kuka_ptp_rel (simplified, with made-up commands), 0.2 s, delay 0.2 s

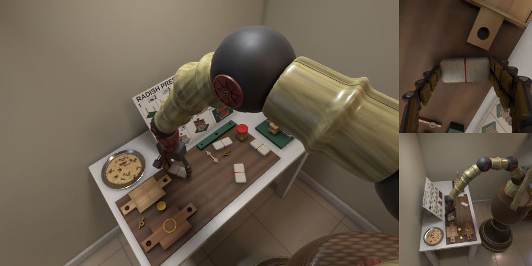R joints -47 41 31 72 0 36 73, 481 481 32, 0 1 -100, 44 90 1, 81. Torso joints 255. Camera 47 335 801, 62 6 -78, -1 -100 -8

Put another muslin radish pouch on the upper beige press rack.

PTP_REL {A1 1.31, A2 -3.05, A3 0.24, A4 2.24, A5 0.08, A6 0.27, A7 -0.36}
GRIP(80.2)
